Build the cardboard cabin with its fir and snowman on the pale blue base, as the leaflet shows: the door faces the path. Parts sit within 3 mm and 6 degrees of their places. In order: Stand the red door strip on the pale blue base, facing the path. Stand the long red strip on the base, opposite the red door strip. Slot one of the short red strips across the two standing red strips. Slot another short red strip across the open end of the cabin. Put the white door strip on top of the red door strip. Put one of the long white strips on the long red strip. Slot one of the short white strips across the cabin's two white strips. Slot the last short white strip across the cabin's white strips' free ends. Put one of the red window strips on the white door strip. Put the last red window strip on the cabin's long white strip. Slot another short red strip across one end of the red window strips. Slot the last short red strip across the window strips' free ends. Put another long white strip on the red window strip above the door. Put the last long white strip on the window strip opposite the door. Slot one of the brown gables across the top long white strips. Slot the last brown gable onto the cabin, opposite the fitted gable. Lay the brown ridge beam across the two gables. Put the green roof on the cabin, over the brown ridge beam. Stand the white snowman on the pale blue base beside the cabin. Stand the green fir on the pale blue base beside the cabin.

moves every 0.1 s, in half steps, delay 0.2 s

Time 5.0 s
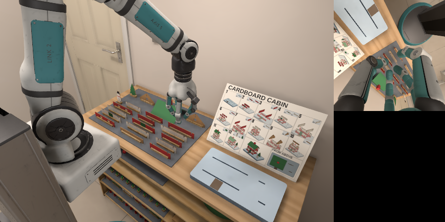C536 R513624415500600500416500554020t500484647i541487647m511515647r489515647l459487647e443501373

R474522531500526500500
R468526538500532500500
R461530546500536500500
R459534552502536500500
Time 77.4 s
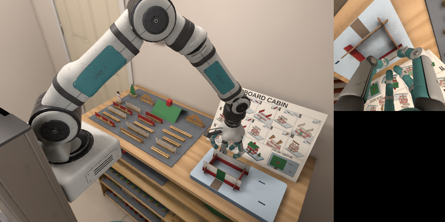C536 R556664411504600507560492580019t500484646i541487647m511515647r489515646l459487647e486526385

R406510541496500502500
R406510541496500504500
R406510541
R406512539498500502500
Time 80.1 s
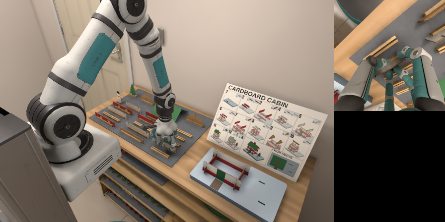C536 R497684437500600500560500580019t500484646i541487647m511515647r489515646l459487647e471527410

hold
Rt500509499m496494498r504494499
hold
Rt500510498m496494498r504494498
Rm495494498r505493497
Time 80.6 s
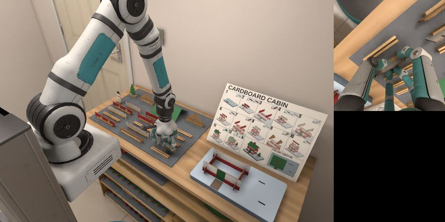C536 R497684437500600500560500580009t500490646i541487647m508511645r492511646l459487647e471527410

Rt500504498m495494497r506493496
Rt500506497
Rt500508497m494493496
Rt500509496
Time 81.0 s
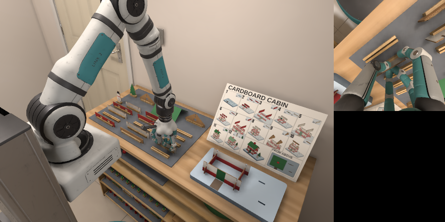C536 R497684437500600500560500580003t500493646i541487647m507508645r493508645l459487647e471527410

Rt500510496
Rt500511495r505494496
Rt500511494
hold
R500498498
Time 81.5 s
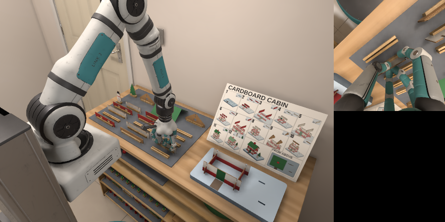C536 R497684437500600500560500580002t500495647i541487647m506509646r493509646l459487647e471526410

R500492498
R500482500
R500470500
R500462498500498500500
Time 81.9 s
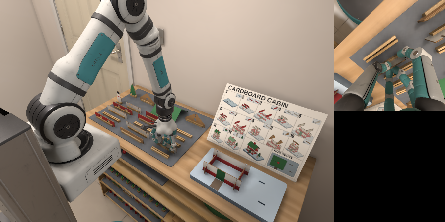C536 R497683437500600500560500580002t500495646i541487647m506509646r493509646l459487647e470525409

R504450494500490500500
R511438491500482500500
R525434481500474500500
R540438472500466500500
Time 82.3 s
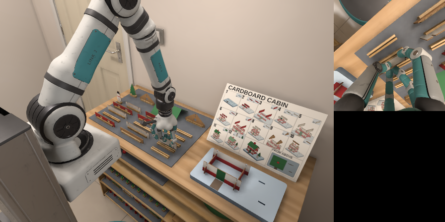C536 R497674437500600500556500583002t500495646i541487647m506509646r493509646l459487647e465518403

R552450463500464500500
R562464457498464500500
R569478456498464500500
R569484454500464500500
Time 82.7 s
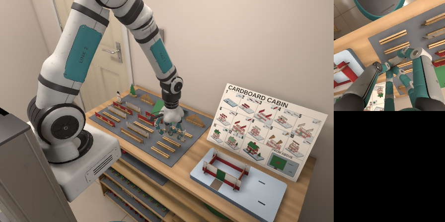C536 R507661431500600501534499594002t500495646i541487647m506509646r493509646l459487647e465513394

R569488452500464500500
R569490452500464500500
R569492454500464498500
R569492454498464498500
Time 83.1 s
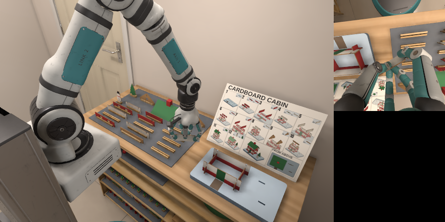C536 R522658421499600501506499600002t500495646i541487647m506509646r493509646l459487647e471515388

R569490454498464498500
R567490452500464500500
R569488452500464500500
R569490454500464498500
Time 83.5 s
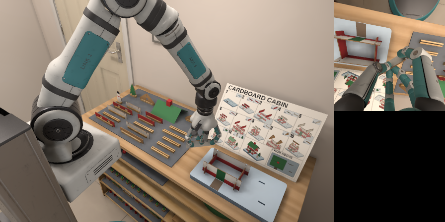C536 R538657411500600500479500598002t500495646i541487647m506509646r493509646l459487647e477518384

R569490454500464498500
R567490454500464498500
R567494454500464498500
R567500454498464500500
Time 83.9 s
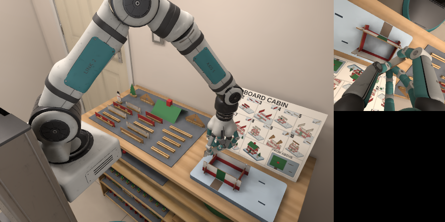C536 R554655401499600501453499588002t500495646i541487647m506509646r493509646l459487647e484522379

R565514456498464500500
R558526459500464498500
R540536472500470498500
R521538485500478498500
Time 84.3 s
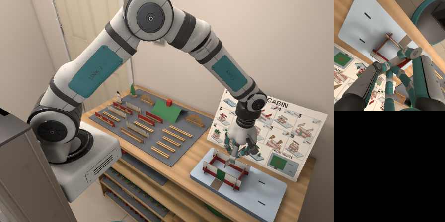C536 R568657391499600500430499572002t500495646i541487647m506509646r493509646l459487647e493530375

R506528494500488498500
R500516496
R498506498
hold
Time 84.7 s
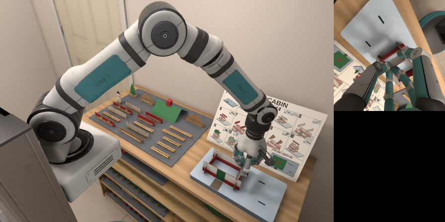C536 R573664388499600500421499561002t500495646i541487647m506509646r493509646l459487647e497535375

hold
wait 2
R496498500
R496498502
hold
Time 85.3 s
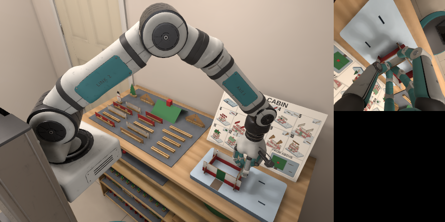C536 R573665388500600500421500561002t500495646i541487647m506509646r493509646l459487647e497535375

hold
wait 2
R498502498498500502500
R498510498
R498514500
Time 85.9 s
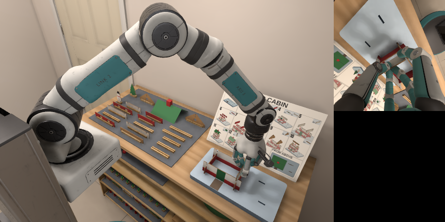C536 R573665388499600500421500561002t500495646i541487647m506509646r493509646l459487647e497536375

R498514500
R498510500
R496506500
hold
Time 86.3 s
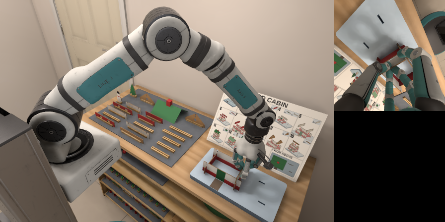C536 R573669388499600499421500561002t500495646i541487647m506509646r493509646l459487647e499538376

hold
hold
R498502498
R498508498
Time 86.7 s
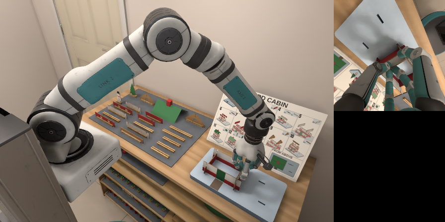C536 R573669388499600499421500561002t500495646i541487647m506509646r493509646l459487647e499538376

hold
hold
hold
hold
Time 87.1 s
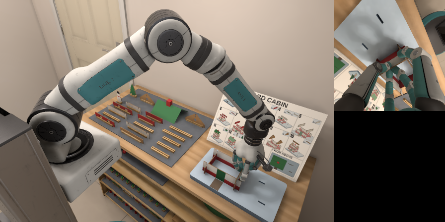C536 R573670388499600499421500561002t500495646i541487647m506509646r493509646l459487647e500539376

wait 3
R498498500
Rt500492500m503505500r497505500
hold
Rt500492500m503505500r497505500
Rt500492501m504505501r497504501
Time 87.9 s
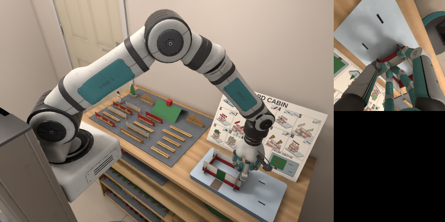C536 R573670388499600499421500561009t500490646i541487647m508511646r492512646l459487647e500539376

Rt500496501m502502501
Rr499501500
hold
hold
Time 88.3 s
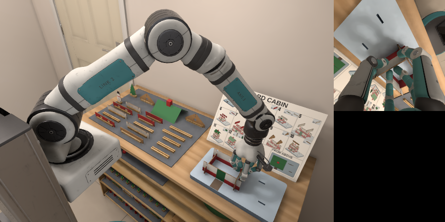C536 R573670388499600499421500561019t500484647i541487647m511515647r489515646l459487647e500539376

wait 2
R498478500
R494458502
R481446515500506500500
R466446532500514500500
R447460555500520500500
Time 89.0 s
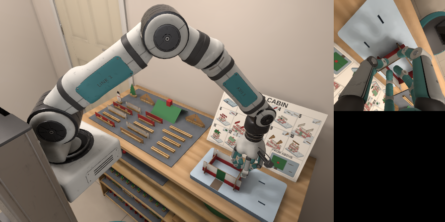C536 R572663389499600499422500563019t500484647i541487647m511515647r489515646l459487647e496534376

R428480570500524500500
R422496578500526500500
R422502578500528500500
R422506578500528500500
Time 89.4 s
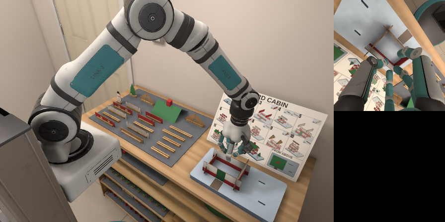C536 R558658404499600499434500575019t500484647i541487647m511515647r489515646l459487647e487526382

R422506578502526500500
R422506578502526502500
R422508576500526502500
R422508578500526500500
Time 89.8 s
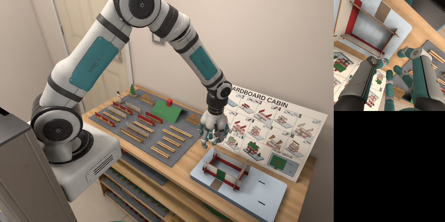C536 R541660421499600499451500587019t500484647i541487647m511515647r489515646l459487647e480522390

R422506578502526500500
R422506576502526500500
R424506576502526500500
R424506578502526500500
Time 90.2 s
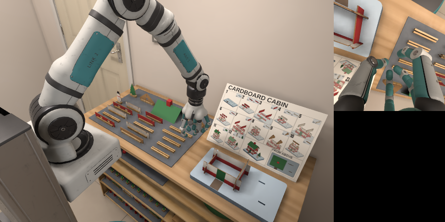C536 R523662438500600499470501595019t500484647i541487647m511515647r489515646l459487647e472520399

R424508578500528502500
R424508576500528502500
R424508576502526500500
R422506576502526500500
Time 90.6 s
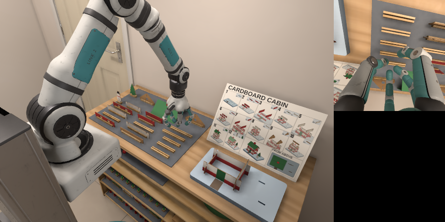C536 R507664456500600499490501600019t500484647i541487647m511515647r489515646l459487647e465521408

R424506578502526500500
R424506578502526500500
R424508576502526502500
R424506576502526502500
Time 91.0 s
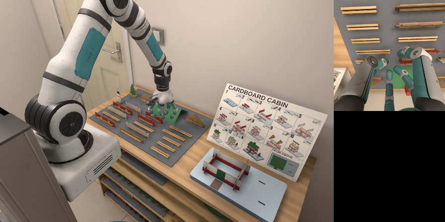C536 R489666474500600499510500599019t500484647i541487647m511515647r489515646l459487647e457524417

R424506576502528500500
R426506576502528500500
R426508576500526500500
R424506576500526500500
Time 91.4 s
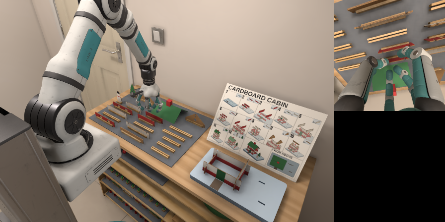C536 R472668491500600500531500595019t500484647i541487647m511515647r489515646l459487647e449529426

R424508576502526500500
R426514574502526502500
R430522570502526502500
R447530553502522500500
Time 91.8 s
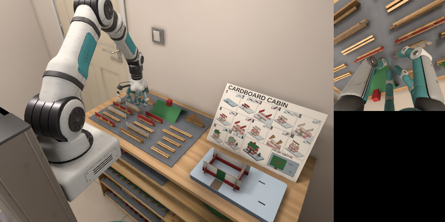C536 R455670508500600499549501587019t500484647i541487647m511515647r489515646l459487647e441538435

R464536534502516500500
R483530517502508500500
R494522506
hold
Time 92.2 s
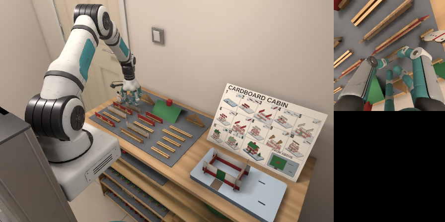C536 R446678517501600499560500580019t500484647i541487647m511515647r489515646l459487647e437547442

R500502496
hold
hold
hold
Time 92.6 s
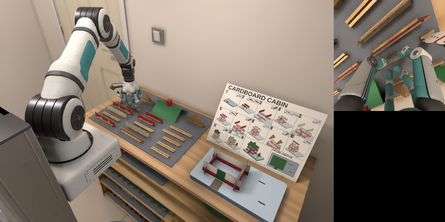C536 R446679517500600500560500580019t500484647i541487647m511515647r489515646l459487647e437548442

hold
R502496496
R504496496
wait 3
R500512498
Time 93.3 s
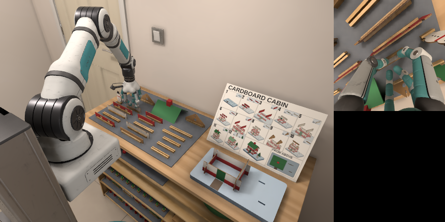C536 R447679517500600500560500580019t500484647i541487647m511515647r489515646l459487647e437548442

R500522498500502502500
R500522498
R500514498
R500506496
